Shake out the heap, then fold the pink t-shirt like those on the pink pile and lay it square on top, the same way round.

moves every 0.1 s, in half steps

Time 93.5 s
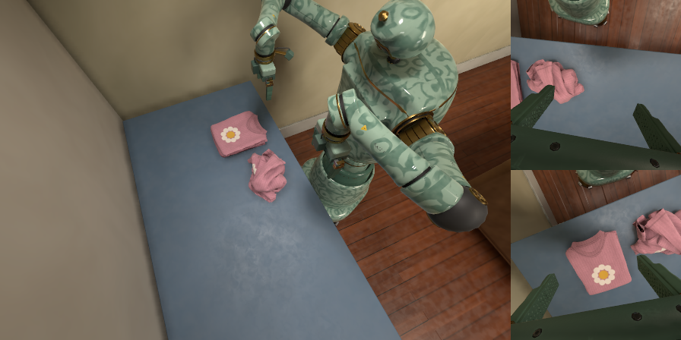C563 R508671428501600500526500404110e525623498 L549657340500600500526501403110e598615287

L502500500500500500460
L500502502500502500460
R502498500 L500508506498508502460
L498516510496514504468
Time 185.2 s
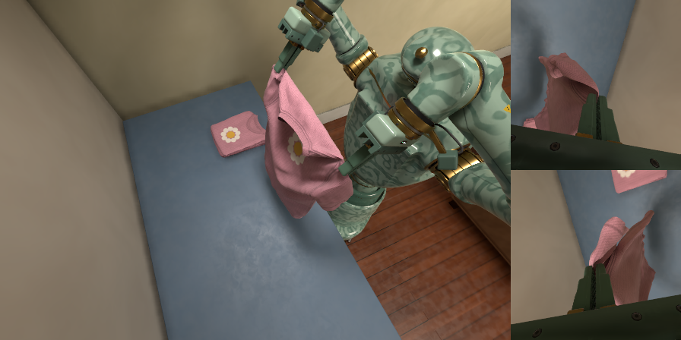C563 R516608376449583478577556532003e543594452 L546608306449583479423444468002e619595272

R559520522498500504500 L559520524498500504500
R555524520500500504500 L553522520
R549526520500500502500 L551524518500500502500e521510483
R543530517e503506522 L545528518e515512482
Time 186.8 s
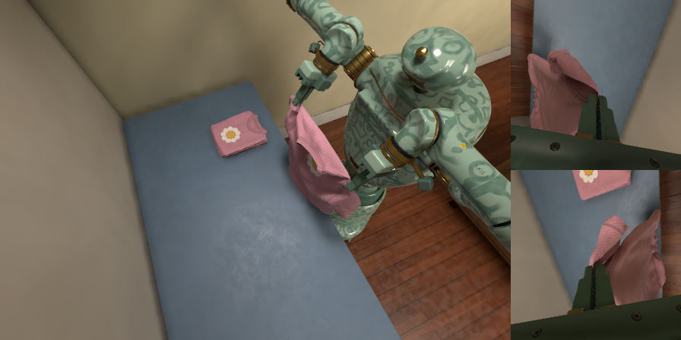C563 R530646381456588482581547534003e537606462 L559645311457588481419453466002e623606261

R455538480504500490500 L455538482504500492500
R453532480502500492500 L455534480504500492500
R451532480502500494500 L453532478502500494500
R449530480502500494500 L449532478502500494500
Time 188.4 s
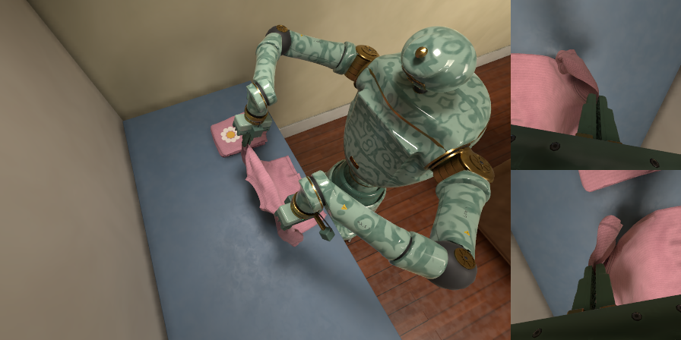C563 R490676365476596490589526538003e520631441 L519676294476596489411474463002e595630263

R457540481500500498500 L457540483
R457540481 L457540481500500500500
R457540483500500500500 L459542483500500498500
R460538485500500500500 L462540485
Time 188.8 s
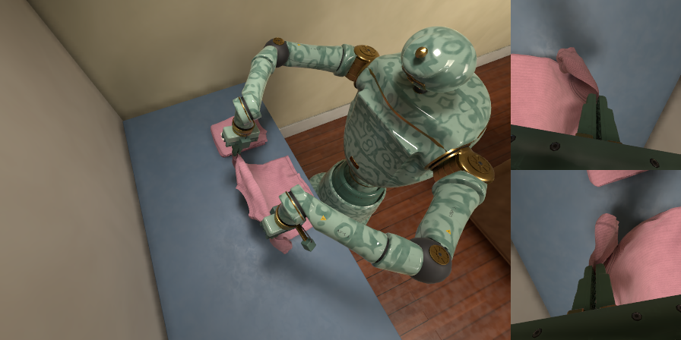C563 R481686361477597491589525538003e518637435 L510686290478597490410476463002e589637266

R466534485 L466534487500500500500
R474528489500500500500 L474526491
R482518491 L482518493500500500500
R492508496 L492508498
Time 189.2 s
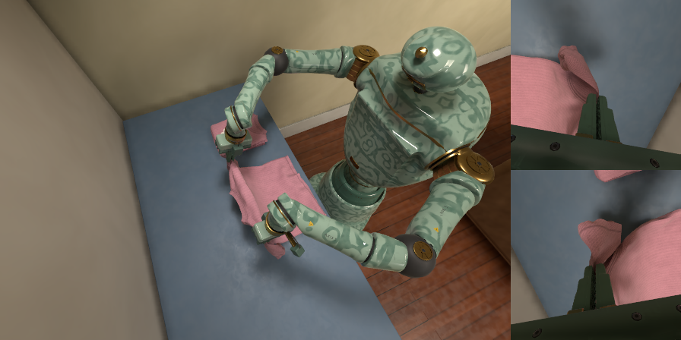C563 R475691358478597491589524538003e518642430 L505691288479597490410476463002e586641269

L498500498
hold
hold
R500498500
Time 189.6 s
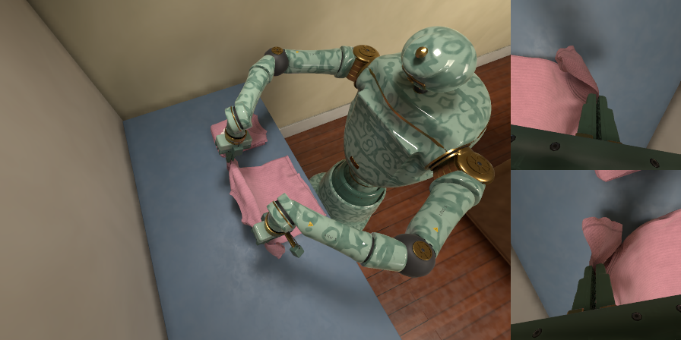C563 R475691359477597491589524538003e517642430 L505691288478597490410476463002e585642269

hold
R502498500 L502498502
R506498502 L504498502 B502500500
R508498504 L508498504 B504500500
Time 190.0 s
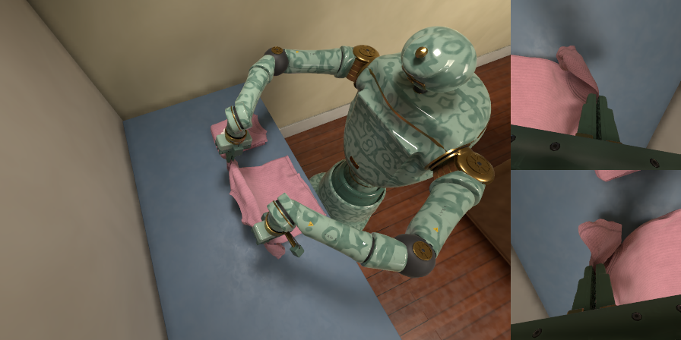C563 R476691359477597491589525538003e517642430 L505691288478597490410476463002e585642269

R510498504 L510498504 B505500500
R514500504 L514500506 B507500500
R520498507 L518498509 B509500500
R520498509 L520498509 B510501500
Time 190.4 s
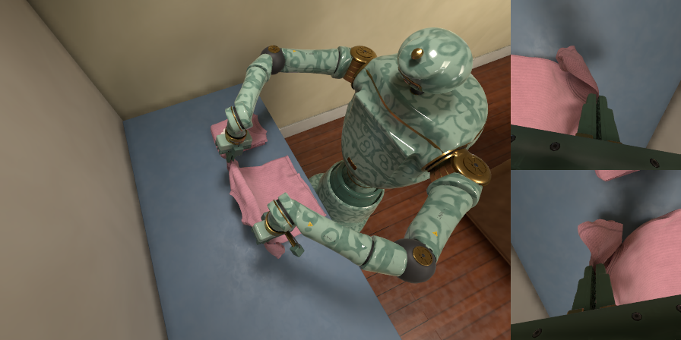C563 R476691358477597491589525538003e515642431 L505691288478597490410476463002e584641266

R522500511 L522500509 B512501500
R526498511 L526498509 B514500500
R528498511 L528498511 B515499500
R528500513500500498500 L528500513 B515500500
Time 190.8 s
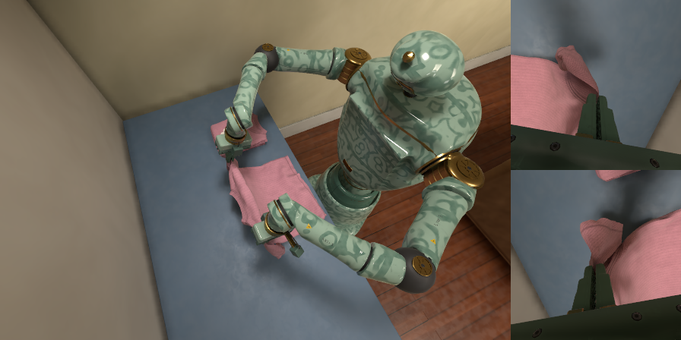C563 R475691359477597491589525538003e510641433 L505691288478597490410476463002e582641261

R532498511 L532500513 B516500500
R532498511 L534498511 B516500500
R532500513 L532498513 B517500500
R532500515 L532498515 B517500500
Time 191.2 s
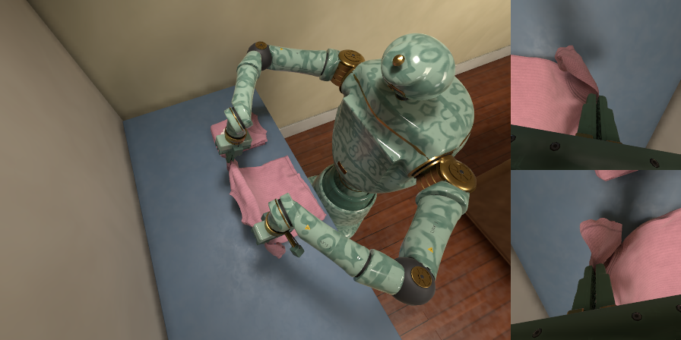C563 R475691358478597491589524538003e504640434 L505691288478597490410476463002e579640256

R532498513 L532500513 B517500500
R532498511 L532500513 B517500500
R532498513 L532498513 B517500500
R530500513 L528498513 B516500500
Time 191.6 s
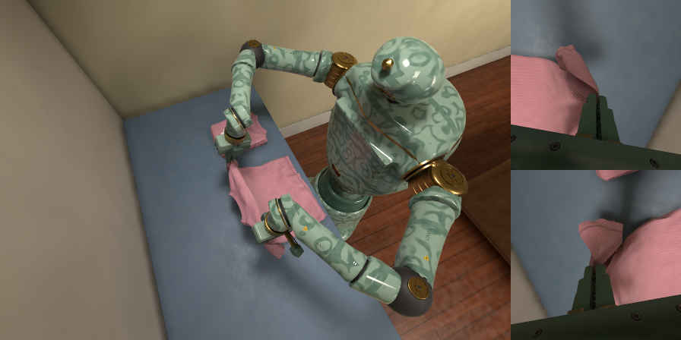C563 R475691358478597491589524538003e498639435 L505691288478597490410476463002e576639251

R528500511 L528498511 B514500499
R526498509 L526498509 B513500499
R526498509 L524498509 B512500500
R522500509 L520500509 B511500500
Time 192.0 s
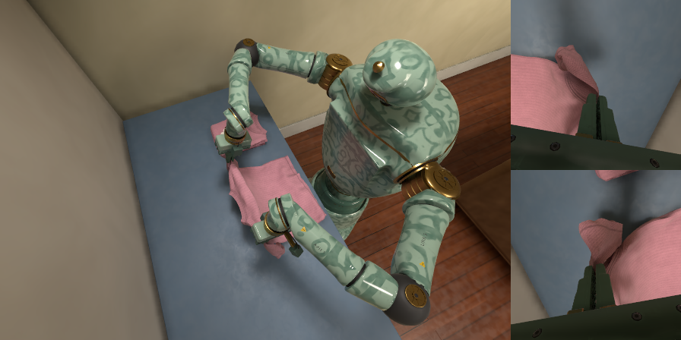C563 R475691358478597491589524538003e493638436 L504691288478597490410476463002e573638248

R518500507 L518500507 B509500500
R514498506 L516498507 B508500500
R512498506 L512498506 B506500500
L508500504 B504500500
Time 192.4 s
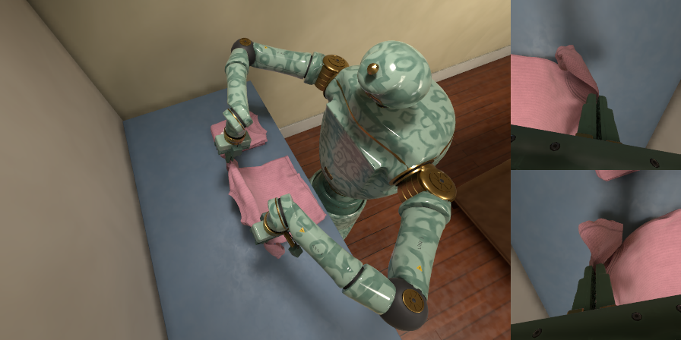C563 R475691358478597491590524538003e490638436 L504691288478597490410476463002e571637246

hold
R504498500
hold
hold
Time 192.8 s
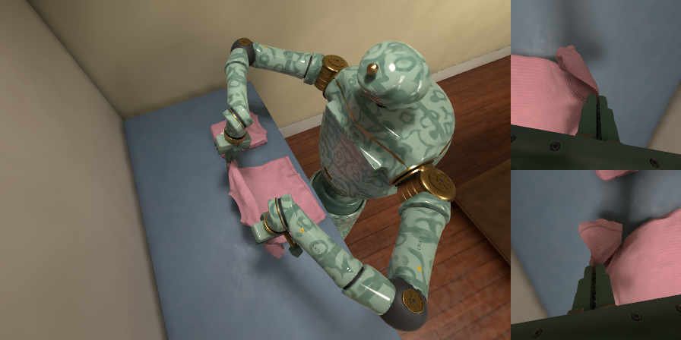C563 R475691358478597491590524538003e490638436 L504691288478597490410476463002e571637245

L500498500
hold
hold
hold
hold
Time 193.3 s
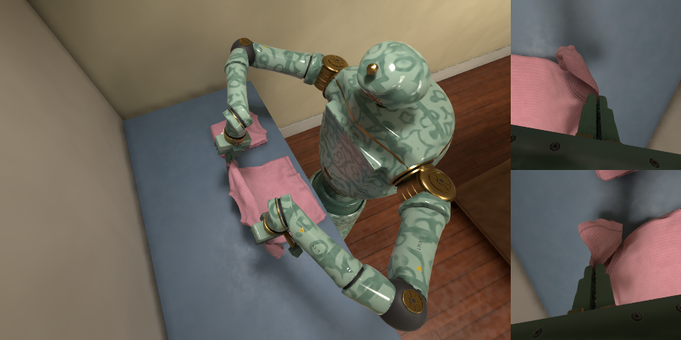C563 R475691358478597491590524538003e490638436 L504691288478597490410476463002e571637245

hold
hold
hold
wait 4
R494502498 L494504498
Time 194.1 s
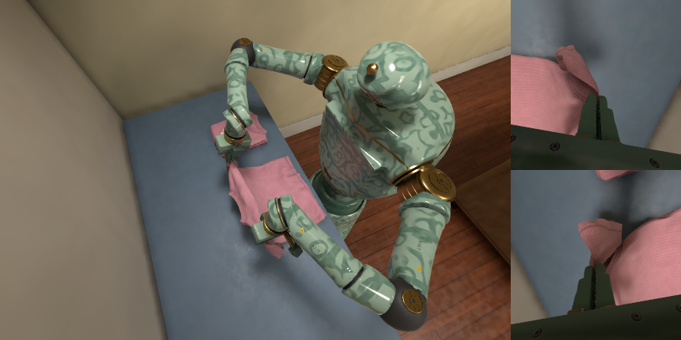C563 R475691358478597491590524538003e490638436 L504691288478597490410476463002e571637245

R488508496 L488508496
R478516491 L480514491
R472518489500500498500 L472518489500500498500
R466522487 L466524487
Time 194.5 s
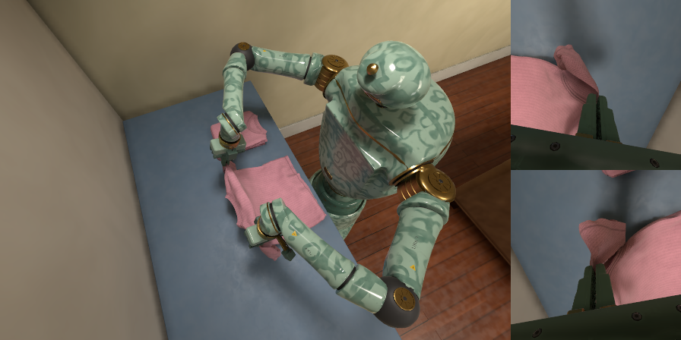C563 R470695356479597491590523538003e489640434 L499695286479597490410477463002e569639246

R464526485 L464526487502500500500
R464528485500500500500 L464528487502500500500
R464528485500500500500 L464528485
R466528487500500498500 L466530487500500500500
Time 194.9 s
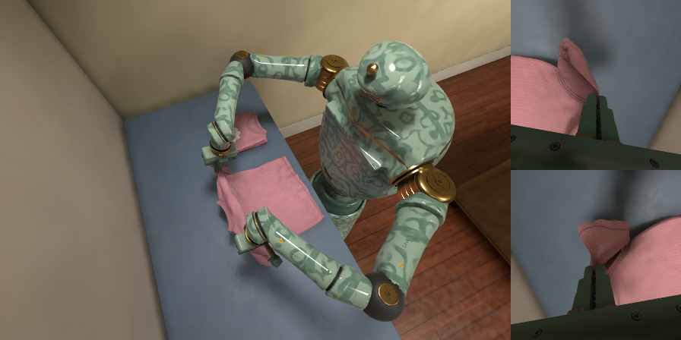C563 R462701353480598492590522538003e488645430 L491701283480598491410478463002e565644249

R466530487 L466530487
R466530487500500500500 L466530487502500500500
R466530487500500500500 L466530485502500498500
R466530487500500500500 L468532485
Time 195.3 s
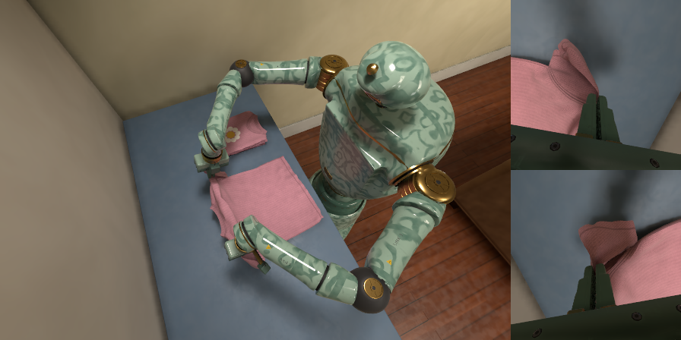C563 R455707350481598492590521538003e488650425 L484707280481598492410480463002e560649252

R466532487500500498500 L468532485
R466532487 L468532487500500500500
R466534487502500498500 L466532485500500498500
R468534487 L468534487
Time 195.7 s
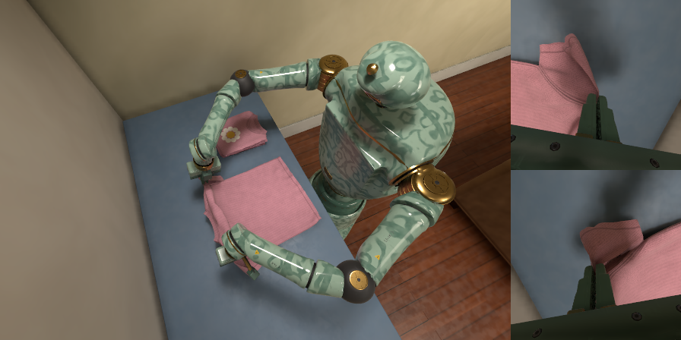C563 R448715347483598493591518538003e488654418 L477715277483598493409481463002e556654256

R470536489 L470536489500500498500
R474536491500500500500 L474538489
R476538491500500498500 L478538489502500498500
R482542491500500498500 L482540491502500498500
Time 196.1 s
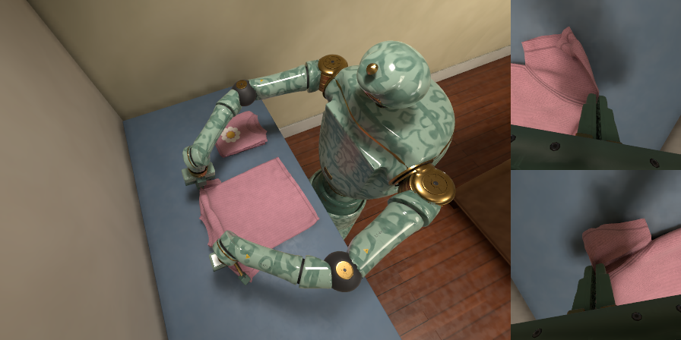C563 R443723345485599493591517538003e489659411 L472723275485599494409483462002e551659262

R486544494502500496500 L486544496502500496500
R490546498502500496500 L492546498500500496500
R494546498502500496500 L496548498502500496500
R500544500502500496500 L500544500502500496500
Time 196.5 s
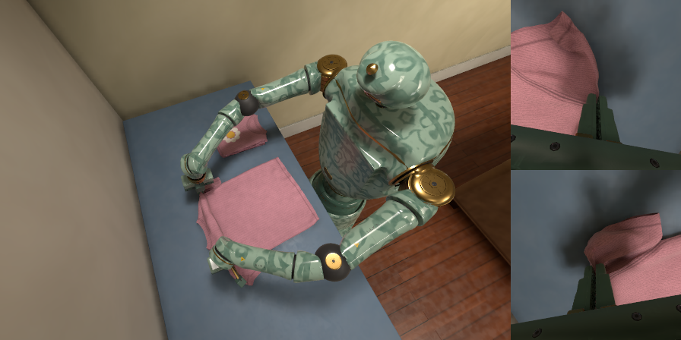C563 R441733344488599495591513538003e491665404 L470733274488599495408487462002e548665268

R504538500502500496500 L502538500502498496500
R504530502 L504530502
R504522500500500498500 L504522502500500498500
hold
